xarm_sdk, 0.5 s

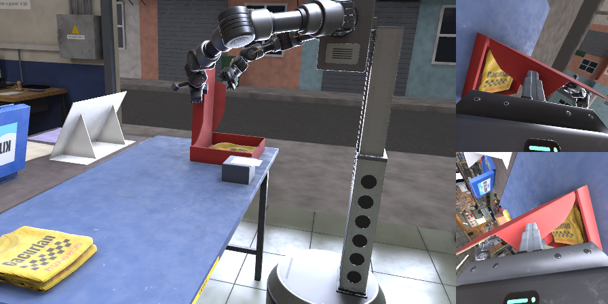R 628 -160 1086, 23 76 -61, -17 -58 -80, 0. L 617 177 1086, 28 -74 -61, 21 -57 79, 0. Base. Camera 11 1652 1331, 28 -92 -28, -95 -31 4
right.set_servo_cartesian([627.6, -159.6, 1086.4, -127.3, -0.2, -16.9])
right.set_gripper_position(0)
left.set_servo_cartesian([616.9, 176.5, 1086.3, 127.5, -0.2, 20.1])
left.set_gripper_position(0)
base.move(0.0, 0.0, 0.0)

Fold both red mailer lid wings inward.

right.set_servo_cartesian([604.8, -147.9, 1081.5, -127.2, -0.1, -16.8])
left.set_servo_cartesian([595.5, 163.7, 1081.4, 127.4, -0.2, 20.1])
left.set_gripper_position(1)
